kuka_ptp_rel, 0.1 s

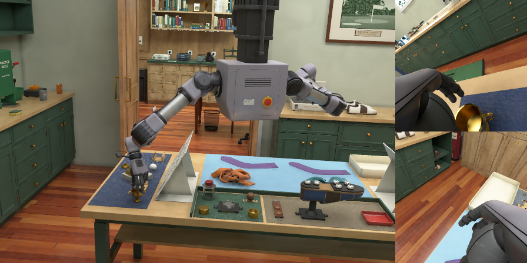R joints 17 64 111 44 -105 117, 480 -572 425, 41 24 -88, -9 -95 -30, 63, tips 15 -7 124, 25 99 126, 5 44 74, -11 40 66, -27 38 59. L joints -29 52 105 61 -105 -157, 147 508 76, 0 0 -100, 98 20 0, 79, tips 15 0 124, 25 -94 126, 5 -94 125, -11 -40 66, -27 -38 59. Torso joints 589. Base. Camera -1726 700 906, 93 -25 -27, -25 -97 3

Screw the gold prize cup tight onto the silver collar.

R: PTP_REL {A1 -0.06, A2 0.14, A3 -0.02, A4 0.10, A5 0.10, A6 0.02}
R: GRIP(62.8)
L: PTP_REL {A1 0.76, A2 -1.63, A3 -1.16, A4 -1.74, A5 -0.40, A6 -1.09}
L: GRIP(69.8)
L: SET_thumb({thumb_x 0.1, thumb_y -2.8, thumb_z 0.1})
L: SET_middle({middle_x 0.0, middle_y 1.9, middle_z 0.0})
